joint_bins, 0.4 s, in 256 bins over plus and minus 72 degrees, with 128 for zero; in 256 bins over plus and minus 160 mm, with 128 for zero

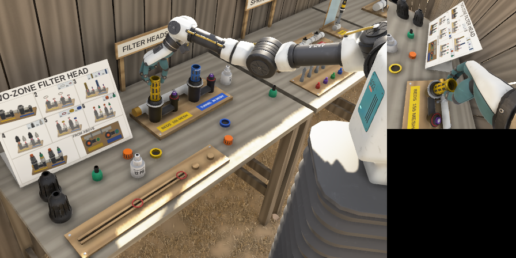R joints 54 27 41 39 -69 -40, 628 -459 195, -1 0 -100, 96 30 -1, 30, tips 15 23 124, 24 68 125, 7 68 125, -10 43 56, -22 42 51. Torso joints 460. Base. Camera 416 720 987, 4 -76 -65, -99 -10 6

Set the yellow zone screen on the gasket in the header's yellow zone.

128 128 124 128 131 126 40 128 128 128 128 128 128 128 128 128 128 128 128 128 128 128 128 128 128 128
